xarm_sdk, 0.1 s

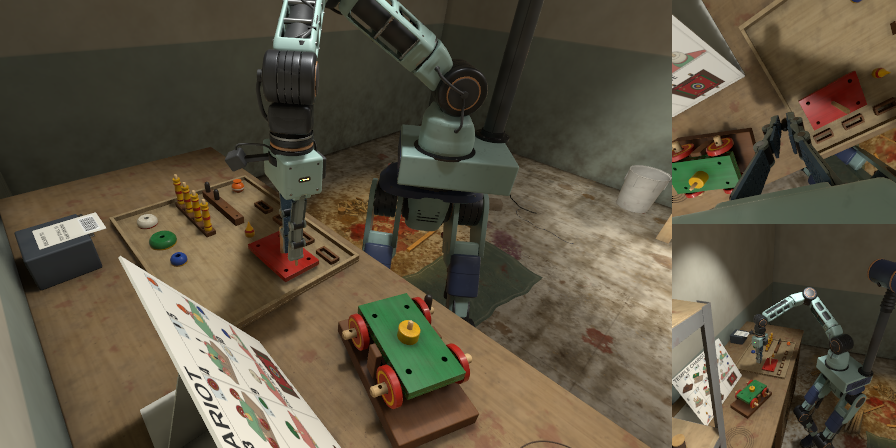R 431 -288 132, 1 -1 -100, -81 -58 0, 12. Base. Camera 935 -157 535, -82 -9 -56, -14 99 4
arm.set_servo_cartesian([431.5, -288.1, 132.0, 179.9, -0.8, -54.3])
arm.set_gripper_position(75)
base.move(0.0, 0.0, 0.0)

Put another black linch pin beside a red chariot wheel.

arm.set_servo_cartesian([472.2, -250.3, 136.4, 180.4, -0.8, -56.6])
arm.set_gripper_position(3)
